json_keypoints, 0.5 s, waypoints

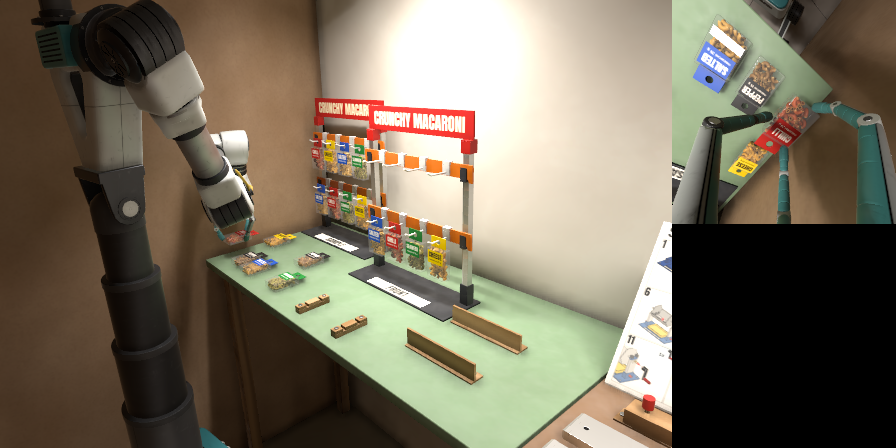R 433 211 71, 2 15 -99, 1 99 15, 71, tips 0 -26 200, 47 27 200, -39 22 200. Base. Camera -374 -1014 572, 67 67 -32, 69 -72 -6
{"arm": {"points": [430.3, 193.8, 189.9, 432.6, 166.4, 64.6, 433.4, 256.3, 77.9], "thumb": [0.0, -26.4, 199.5], "index": [47.1, 27.3, 199.8], "middle": [-38.6, 22.2, 199.8]}, "base": [0.0, 0.0, 0.000]}

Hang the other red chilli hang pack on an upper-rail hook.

{"arm": {"points": [360.2, 28.3, 274.8, 426.2, -1.7, 172.0, 421.2, 73.9, 174.7], "thumb": [0.0, -20.3, 198.2], "index": [39.7, 23.4, 199.6], "middle": [-30.7, 17.1, 199.2]}, "base": [0.0, 0.1, 0.000]}
